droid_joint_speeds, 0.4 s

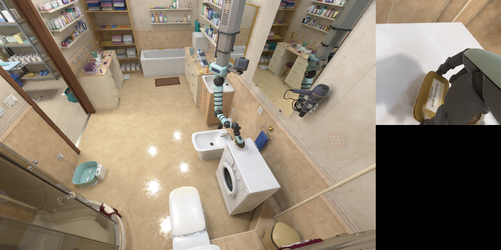R joints 29 17 94 -45 -71 24, 529 -165 63, 0 -1 -100, 100 -10 0, 54, tips 15 0 124, 25 94 126, 5 45 63, -12 42 56, -28 40 51. Torso joints 339. Base. Camera 842 -1228 1356, -51 47 -72, 67 75 2

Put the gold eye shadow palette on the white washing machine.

[-0.09, -0.08, -0.18, 0.47, 0.21, -0.45, 0.59, 0.003, 0.000, -0.002, -0.003, -0.004, -0.002, 0.000, 0.000, 0.000, 0.000, 0.002, 0.000, -0.001, 0.005, -0.002, 0.000, 0.000, 0.000, 0.000]
